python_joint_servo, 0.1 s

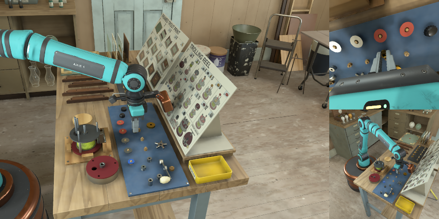R joints 37 12 94 0 74 -17, 628 -432 21, 0 0 -100, 35 94 0, 13. Camera 113 -1252 742, 53 65 -54, 80 -60 6
arm.servo_j([0.651, 0.213, 1.633, 0.003, 1.293, -0.291])
arm.gripper.move(0.013)

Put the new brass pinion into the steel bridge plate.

arm.servo_j([0.651, 0.210, 1.619, 0.003, 1.310, -0.291])
arm.gripper.move(0.000)
